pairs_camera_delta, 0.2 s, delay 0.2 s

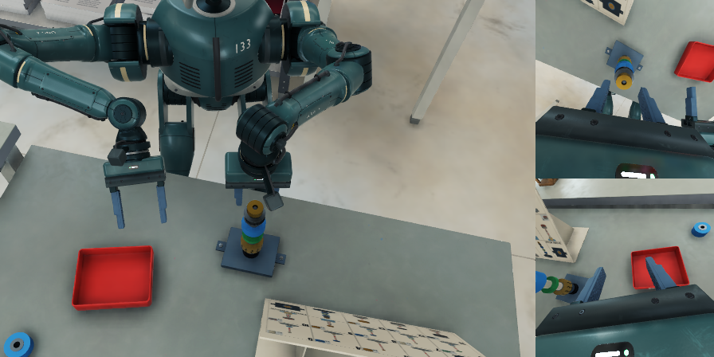R -249 81 945, 10 99 14, -98 12 -16, 71. L -23 37 895, -6 53 85, -100 1 -8, 51. Base. Camera 1037, 7 -53 -84

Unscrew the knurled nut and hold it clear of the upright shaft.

R: position x=+0 y=+0 z=+0 rotation rx=-0.1 ry=+0.0 rz=+0.0 | L: position x=-1 y=+7 z=+13 rotation rx=-0.5 ry=+3.7 rz=+5.8 grip=-5 | base forward=+0 left=+0 turn_left=+0.0
